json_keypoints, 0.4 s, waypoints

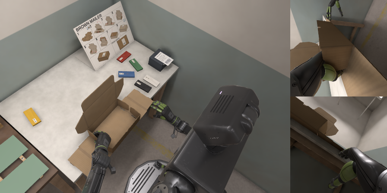R 352 -283 726, 92 14 -38, 37 6 93, 96, tips 15 -10 124, 21 103 125, 4 104 126, -13 104 122, -28 102 103. L 461 119 820, 69 6 -72, -4 100 4, 0, tips 16 -40 124, 22 -52 124, 5 -52 126, -12 -52 121, -27 -51 109. Base. Camera 123 365 1883, 24 -50 -83, -80 -59 13
{"right": {"points": [242.0, -298.9, 771.0, 330.6, -286.2, 672.2, 373.5, -279.1, 779.7], "thumb": [15.3, -9.6, 123.8], "index": [21.2, 103.0, 125.1], "middle": [3.9, 103.5, 125.6], "ring": [-12.9, 104.0, 121.8], "little": [-27.9, 102.4, 103.3]}, "left": {"points": [377.8, 111.8, 906.2, 460.5, 128.6, 820.3, 461.2, 108.7, 819.4], "thumb": [15.8, -39.6, 123.8], "index": [21.5, -51.5, 124.3], "middle": [4.7, -51.8, 125.5], "ring": [-12.1, -51.9, 121.3], "little": [-27.4, -50.7, 108.9]}, "base": [0.0, 0.0, 0.000]}

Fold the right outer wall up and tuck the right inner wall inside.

{"right": {"points": [253.7, -310.5, 842.8, 332.1, -288.0, 737.4, 381.5, -272.8, 841.3], "thumb": [15.3, -9.5, 123.9], "index": [21.1, 103.1, 125.5], "middle": [3.7, 102.9, 125.2], "ring": [-12.8, 104.2, 121.8], "little": [-28.0, 102.1, 104.0]}, "left": {"points": [376.3, 114.5, 897.4, 458.3, 132.0, 811.0, 459.1, 112.0, 810.1], "thumb": [19.4, -70.6, 107.8], "index": [19.9, -37.5, 117.3], "middle": [4.8, -41.7, 120.5], "ring": [-11.5, -48.3, 119.6], "little": [-26.9, -49.4, 108.4]}}
